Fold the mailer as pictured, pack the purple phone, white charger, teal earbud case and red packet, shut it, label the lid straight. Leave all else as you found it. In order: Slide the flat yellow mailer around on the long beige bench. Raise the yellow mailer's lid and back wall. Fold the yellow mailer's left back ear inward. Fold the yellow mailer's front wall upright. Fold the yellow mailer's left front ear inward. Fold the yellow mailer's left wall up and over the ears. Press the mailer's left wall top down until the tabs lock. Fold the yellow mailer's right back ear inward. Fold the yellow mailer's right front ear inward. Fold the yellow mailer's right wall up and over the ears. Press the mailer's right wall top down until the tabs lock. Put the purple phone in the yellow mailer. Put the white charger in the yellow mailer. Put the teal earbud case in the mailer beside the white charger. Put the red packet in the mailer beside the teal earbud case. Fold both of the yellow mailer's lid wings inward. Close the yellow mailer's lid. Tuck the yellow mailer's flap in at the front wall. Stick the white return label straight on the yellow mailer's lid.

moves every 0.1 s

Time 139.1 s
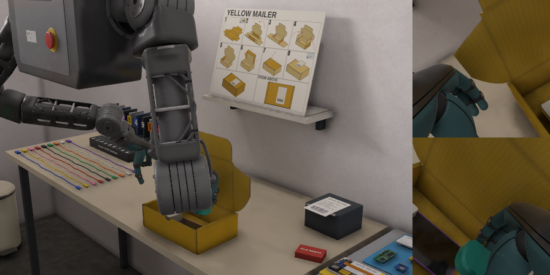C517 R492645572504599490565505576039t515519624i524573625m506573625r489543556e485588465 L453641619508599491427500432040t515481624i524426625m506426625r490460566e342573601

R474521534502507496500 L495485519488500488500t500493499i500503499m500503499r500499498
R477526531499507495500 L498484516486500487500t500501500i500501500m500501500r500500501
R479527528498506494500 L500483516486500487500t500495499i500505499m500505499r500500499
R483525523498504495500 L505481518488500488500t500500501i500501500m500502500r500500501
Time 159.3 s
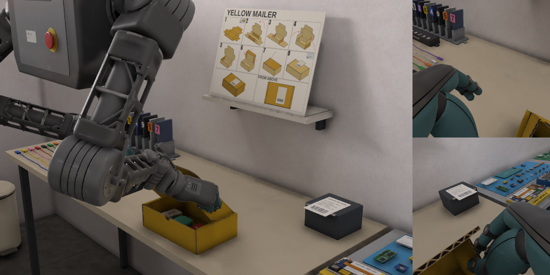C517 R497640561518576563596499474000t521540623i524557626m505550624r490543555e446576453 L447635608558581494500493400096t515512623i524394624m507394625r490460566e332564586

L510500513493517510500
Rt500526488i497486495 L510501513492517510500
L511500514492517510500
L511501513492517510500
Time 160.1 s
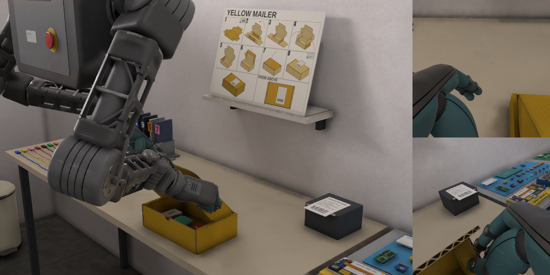C517 R497640561518576563596499474000t521540623i524557627m505550624r490543555e446576453 L453635616525588459462470412096t515512623i524394624m507394625r490460566e344565625

L511502512492517510500
L511501511492517510500
L512501511492517510500
L511501511492516509500
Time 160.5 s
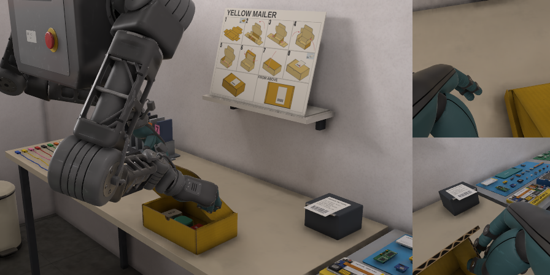C517 R497640561518576563596499474000t522540623i524557627m505550624r490543555e446576453 L458636620499584446447454429096t515512623i524394624m507394625r490460566e354566636

L512502511492516509500
L510502510493516509500
L507501507495511506500
hold
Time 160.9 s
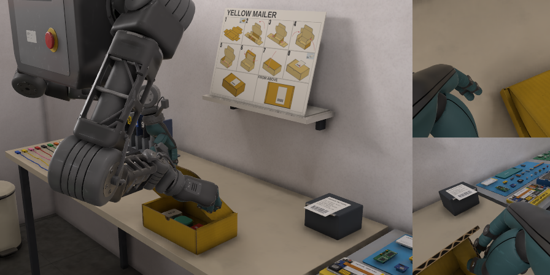C517 R497640562518576563596499474000t522540623i524557627m505550624r490543555e446576453 L461636624478577440440442446096t515512623i524394624m507394625r490460566e365569641

Ri497487495m500487492
hold
L500500500
Rm499485491
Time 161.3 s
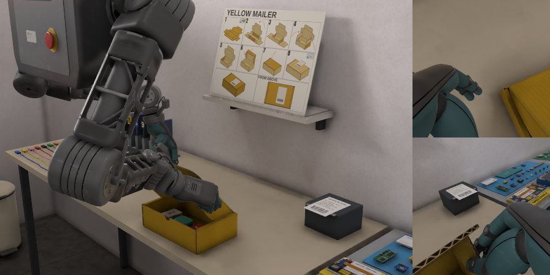C517 R497641562518576563597499474000t523540623i524557627m506550624r490543555e446576453 L461636624478577440440441446096t515512623i524394624m507394625r490460566e366569641

hold
hold
hold
Ri498488496
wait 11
Ri497489496m499485490
hold
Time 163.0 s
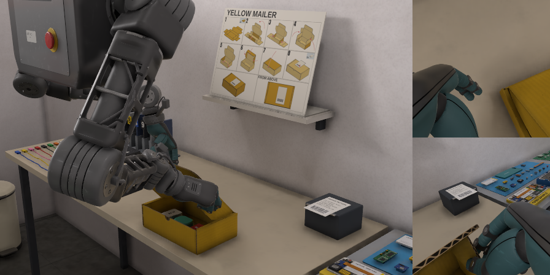C517 R497640561518576563596499474000t523540623i525557627m506550624r490543555e446576453 L461637624478577440440441446096t515512623i524394624m507394625r490460566e366569641

L509500496499499501500
L527500488495498504500
L542500478492497505500
L546500470492497505500
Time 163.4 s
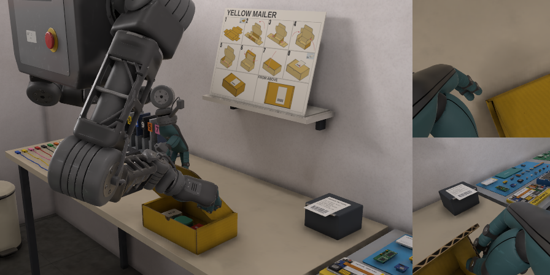C517 R497640562518576563596499474000t523540623i525557627m506550624r490543555e446576453 L472636617476571434444434449096t515512623i524394624m507394625r490460566e375575639

L540502465494498504500
L536503463496499503500
L532503463497499501500
L528504464
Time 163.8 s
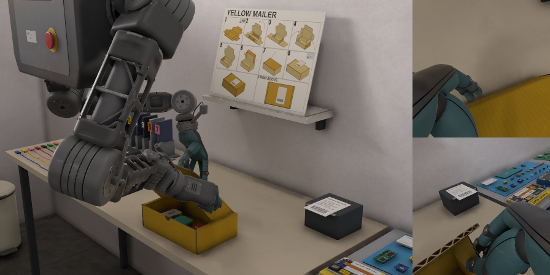C517 R497640562518576563596499474000t523540623i525557627m506550624r490543555e446576454 L486637602475567430447430452096t515512623i524394624m507394625r490460566e392583632

L522506467
Ri498490497 L517507471
Rt499515494i499494498m499491494 L510507479
Rt500501500i500499500m500499500 L504504489
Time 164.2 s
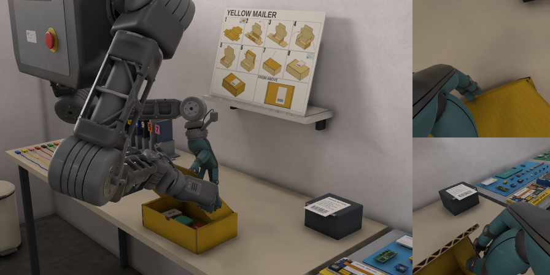C517 R497640561518576563597499474000t523540623i525557627m505549623r490543555e446576454 L492639592475567430447430452096t515512623i524394624m507394625r490460566e399586626

Rt500498500i499502500m501502500
Rt500496500i500504500m501505501
Rt498491500i500510499m500513500r500499502
Rt495486500i500514498m500519500r500498506
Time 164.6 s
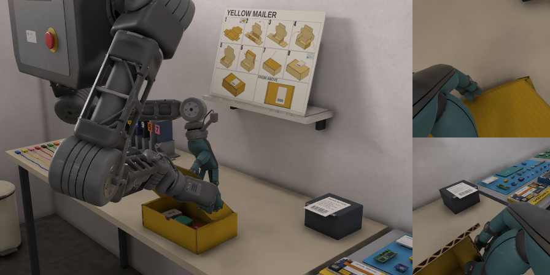C517 R497641562516576563597500474014t522533624i525565626m506559624r490542556e446576453 L492639591475567430447430452096t515512623i524394624m507394625r490460566e399586626

Rt494489501i498511498m500515501r500498508
Rt495494500i499503499m501507501r500498506
Rt497498500i499498500r500499504
Rt498499500r500500503
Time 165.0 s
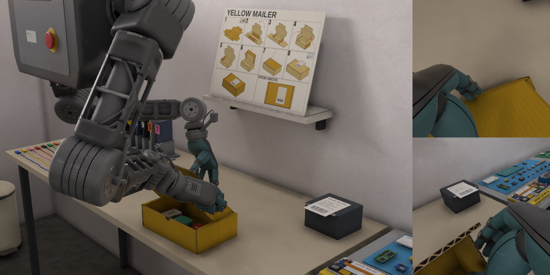C517 R497641562516576563597501475030t517525624i524571625m506570625r490540564e446576453 L492639591475567430447430452096t515512623i524394624m507394625r490460566e399586626

R497497496r500500502
R489489488
R488484479t499502500
R497486472t500508498i500496499m500496499r500500499
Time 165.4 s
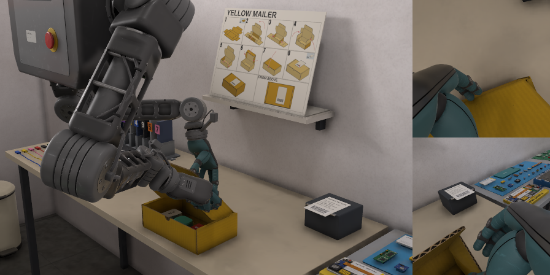C517 R493637556516576563597501475029t515525624i523570625m507569625r490540566e445572449 L492639592475567430447430452096t516512623i524394624m507394625r490460566e399586626

R510490469500499499500t500504500i500496500m500496500r500500501
R517494469499496499500t500503500m500496500r500500501
R514497475498492498500i500497501m500496501e526484473 L499501499502500498500e497499503
R508499484497487497500t500502500i500496500m500496500e530488477 L496503496507500493500t499499499e488499503
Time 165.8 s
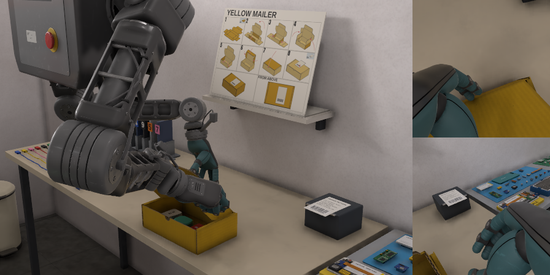C517 R498634545513577563598498482020t515529624i524565626m507564625r490540566e451565438 L492640591476568431446431451096t515513623i524394624m507394625r490460566e399586626

R501499492496484497500t500503500i500495500m500495500e530490481 L493505494511500489500
R496499495495482496500i500495500m500495500e530490485 L490506491513500487500
R495499497495481496500t500503500i500495500m500495500 L491507492513500487500t499495501
R496499498495480496500t499503501i500495500 L492507493513500487500t499494502
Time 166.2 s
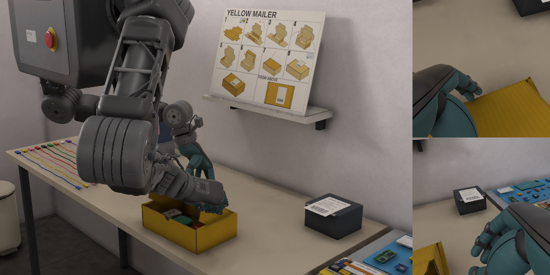C517 R497634543501580559599493507010t516533624i524558625m507558625r490540566e463561431 L490642589489582443436451441096t516512622i524394624m507394625r490460566e390586626

R496500498494480496500i500497500 L493508493513500487500
R496499497494481496500t500504500 L493508493513500486500
R495499497495481496500t501505498i500497499m500497499r500500499 L493509493513500486500
R496499498495481496500t500503500i500500499m500499500 L493510494514500486500
